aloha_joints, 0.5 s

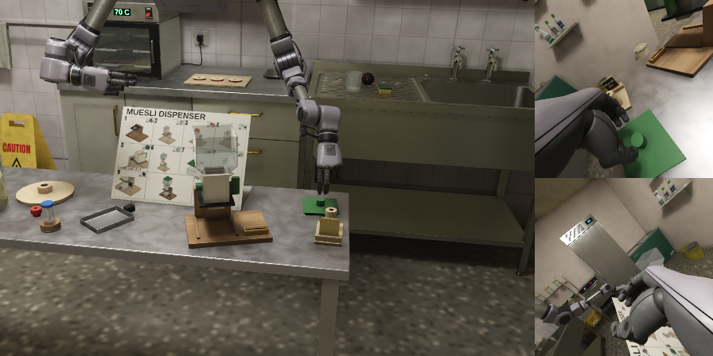R joints 1 32 107 112 -82 11, 367 -165 384, -58 79 -20, 81 59 -1, 35, tips 15 22 124, 23 72 125, 5 71 125, -11 40 66, -27 38 60. L joints 7 21 68 32 -40 -16, 491 440 78, 0 0 -100, -100 5 0, 42, tips 15 -18 124, 23 -75 125, 5 -75 125, -11 -40 66, -27 -38 60. Torso joints 657. Base. Camera 2030 210 756, -92 3 -39, 3 100 3
[0.125, 0.367, 1.179, 0.551, -0.700, -0.288, 0.44, 0.015, -0.018, 0.124, 0.023, -0.075, 0.125, 0.005, -0.075, 0.125, -0.011, -0.040, 0.066, -0.027, -0.038, 0.060, 0.022, 0.561, 1.867, 1.949, -1.440, 0.186, 0.36, 0.015, 0.022, 0.124, 0.023, 0.072, 0.125, 0.005, 0.071, 0.125, -0.011, 0.040, 0.066, -0.027, 0.038, 0.060, 0.657, 0.000, 0.000, 0.000]

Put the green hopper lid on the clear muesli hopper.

[0.170, 0.345, 1.054, 0.581, -0.632, -0.365, 0.44, 0.015, -0.019, 0.124, 0.023, -0.075, 0.125, 0.005, -0.076, 0.125, -0.011, -0.040, 0.065, -0.027, -0.038, 0.060, 0.022, 0.560, 1.867, 1.949, -1.440, 0.186, 0.36, 0.015, 0.022, 0.124, 0.023, 0.072, 0.125, 0.005, 0.072, 0.125, -0.011, 0.040, 0.066, -0.027, 0.038, 0.059, 0.657, 0.000, 0.000, 0.000]
